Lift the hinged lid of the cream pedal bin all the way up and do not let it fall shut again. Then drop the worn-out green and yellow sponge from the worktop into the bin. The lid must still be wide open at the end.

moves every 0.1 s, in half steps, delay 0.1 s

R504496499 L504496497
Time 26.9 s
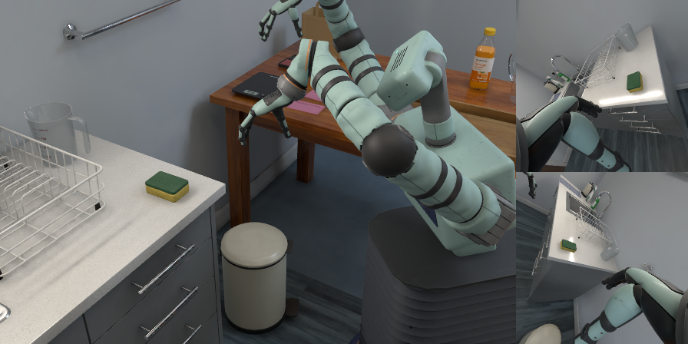C534 R511632622500600500403500477081t513490603i518589604m503590605e563648657 L500654523500600500597500523081t513510603i518411604m503410605e555626462

Rt506503501i500503499m500501500
Rt531522501i501508497m500508499
Rt549548489i503521488m500519496 L502498500
Rt543570472i504527481m500530487
Rt511576460i504523481m500529483
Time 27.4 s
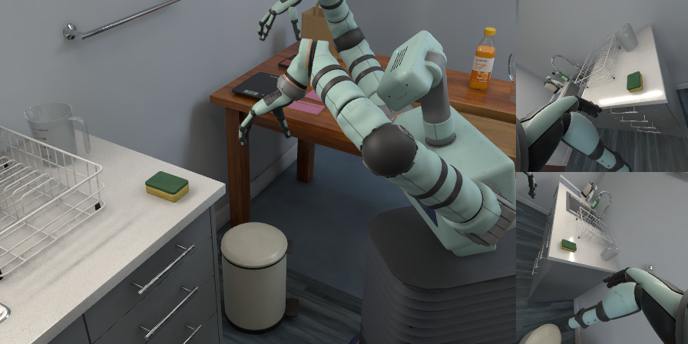C534 R511632622500600500403500477072t552518601i520602598m503603603e563648657 L500654523500600500597500523081t513510603i518411604m503410605e555626462

Rt487556467i502514486m500516489
Ri501505494m500508492
Rm500505495
Rt495504498i500502497
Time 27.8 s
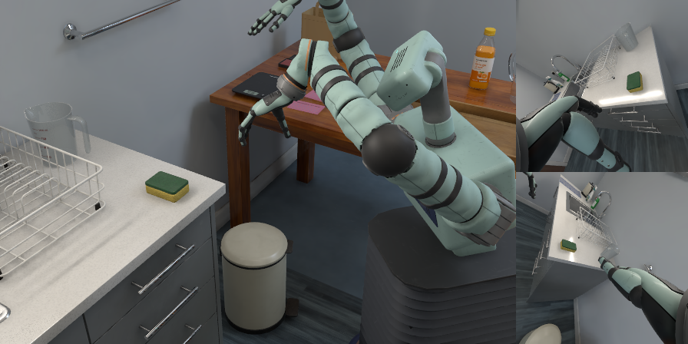C534 R511632622500600500403500477025t551584564i522618584m503626589e563648657 L500654523500600500597500523081t513510603i518411604m503410605e555626462

R505512503499500506500t497503499
R503534514498500513500
R501558526495502519500t498501500
R501580536493502526500t498501500
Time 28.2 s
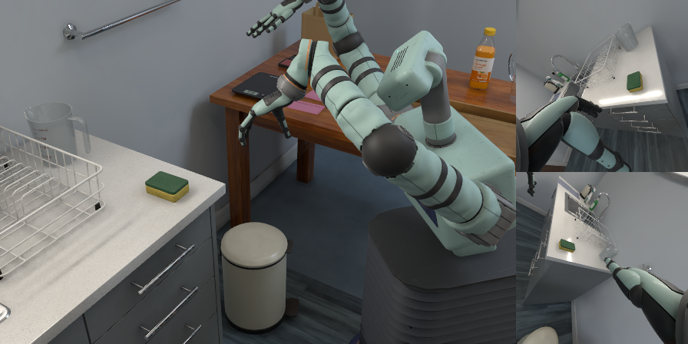C534 R511637624493600499403493478024t548587562i522618585m503629585e563659662 L500654523500600500597500523081t513510603i518411604m503410605e555626462

R499592541493502530500t497501500
R499594541493502530500
R501594536493502530500t499500500e487668484
R498596535493502528500t502499500
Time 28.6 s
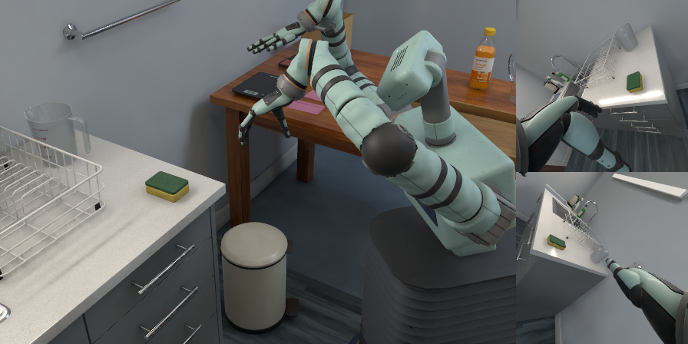C534 R510656633473596494406473480023t545588562i522618585m503629585e563685666 L500654524500600500597500523081t513510603i518411604m503410605e555626462

R498600535493502526500e493666438
R501600536493504526500
R501598536492504524500
R500600533492504522500e485622375
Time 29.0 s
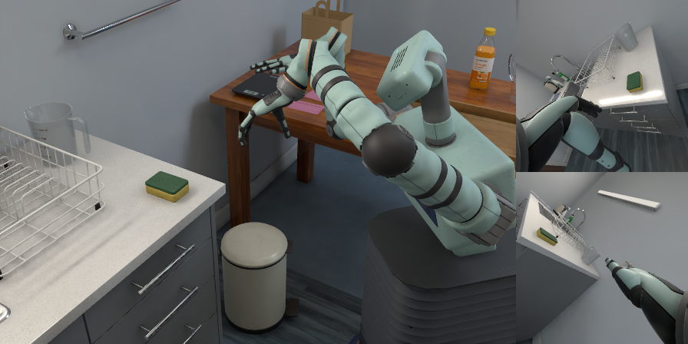C534 R508681642450586489415449485024t547587562i522618584m503629585e559730646 L500654523500600500597500523081t513510603i518411604m503410605e555626462

R499604531491504520500e481598365
R501604528493506518500e473570363
R504604524494506513500e470544369
R508604519494506509500e475524385
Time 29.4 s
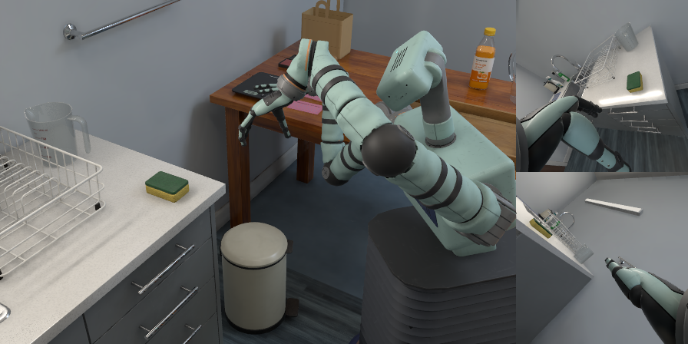C534 R508704648436576486424435492024t547587562i522618584m503629585e554747616 L500654523500600500597500523081t513510603i518411604m503410605e555626462

R512604510494508503500e482514402
R517604503497510494500e488508415
R523600494500512488500e496504423
R530596484500512480500e499500427
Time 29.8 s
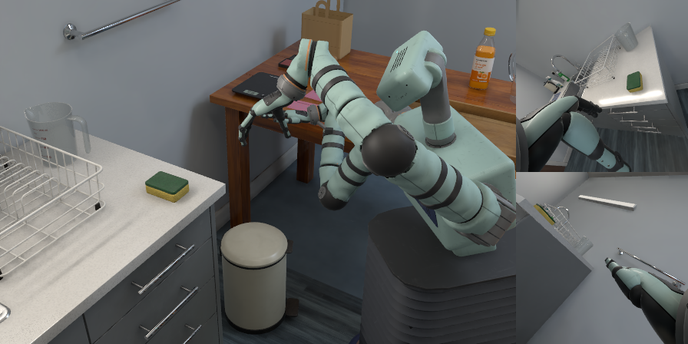C534 R510728650434575488425434499024t547587562i522618584m503629585e552749596 L500654523500600500597500523081t513510603i518411604m503410605e555625462

R537592479501514473500e497496429
R543588478503514471500e477482431
R545588478505514471500e448462436
R547588479505514471500e434450449
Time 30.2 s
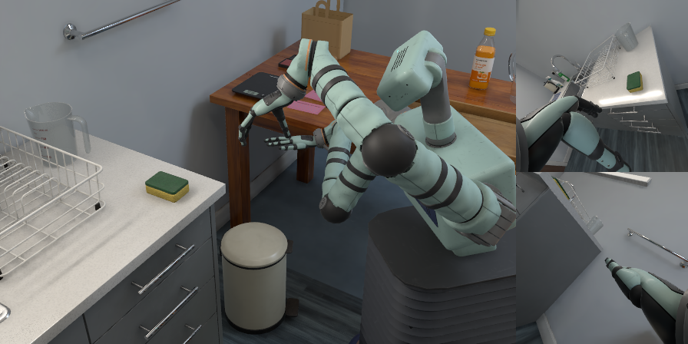C534 R519750646449586495414449507024t547587562i522619584m503629585e547745581 L500654523500600500597500523081t513510603i518411604m503410605e555625462

R547588479503514473500e445456463
R546588483502512475500e463468474
R545590492502512479500e479480486
R546592496503512481500e487488496
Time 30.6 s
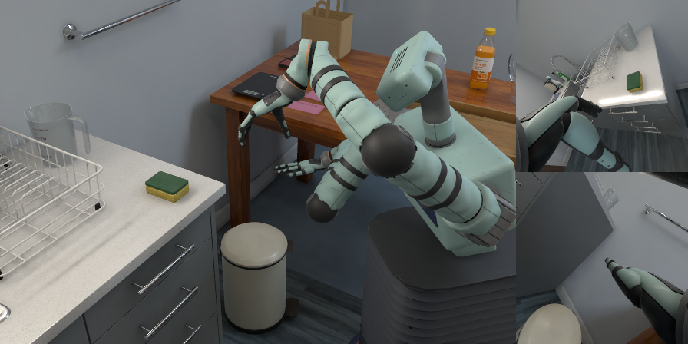C534 R529772642465594501408465516024t547587562i522619584m503629585e540739575 L500654523500600500597500523081t513510603i518411604m503410605e555625462

R546592498503510483500e502500500
R543592500502510487500
R541592503502510489500e544528494
R542594505501510492500i500501499e552532497
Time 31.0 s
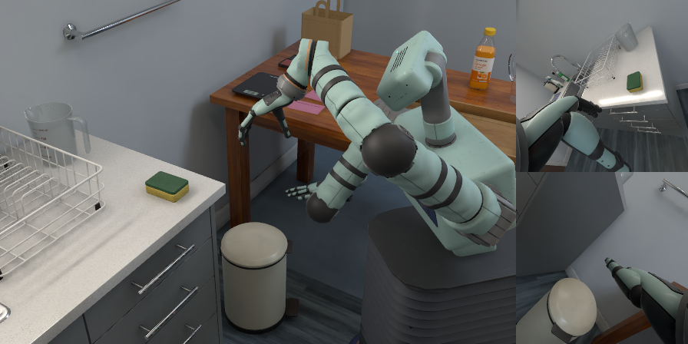C534 R539794642475597505406475523024t547587562i522619584m503629585e545742574 L500654523500600500597500523081t513510603i518411604m503410605e555626462

R540594507501510494500e550530505
R538592509501508496500i500502498
R532578508502506498500
R523556506500506498500
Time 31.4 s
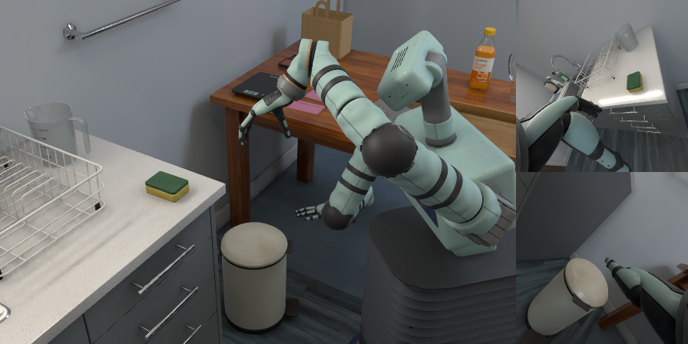C534 R548815644479598506407478529025t547587562i522620582m503629585e555748578 L500654523500600500597500523081t513510603i518411604m503410605e555626462

R515532503i500501499
R507510503
hold
hold
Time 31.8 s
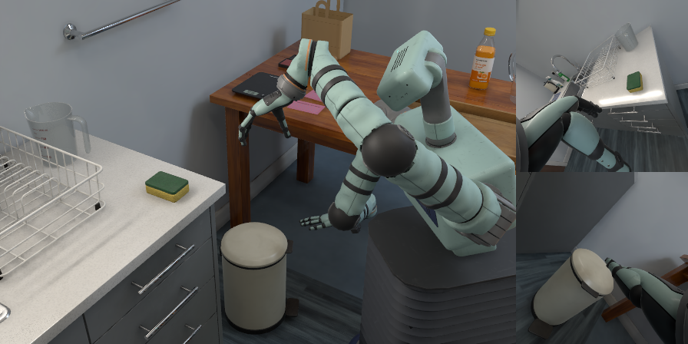C534 R550822644480598506407479531025t547587562i522621581m503629585e557750579 L500654523500600500597500523081t513510603i518411604m503410605e555626462

hold
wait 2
R502494498
hold
R502494500
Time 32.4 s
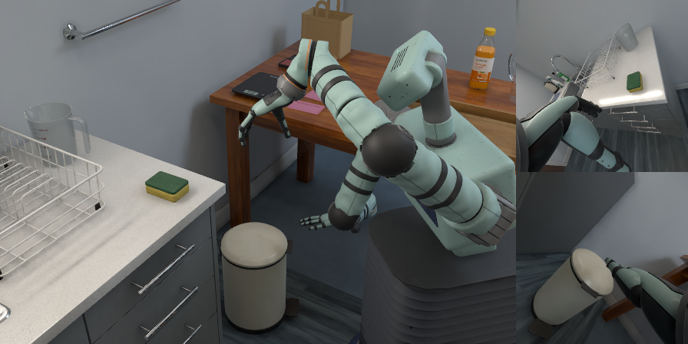C534 R550822644480598506407479531026t547587562i522621581m503629585e557750579 L500654523500600500597500523081t513510603i518411604m503410605e555626462

hold
hold
R502500500 L504500497
R502508502e498514498 L500510498e500508498
R504522501502500498500e495534495 L497528496e498518500
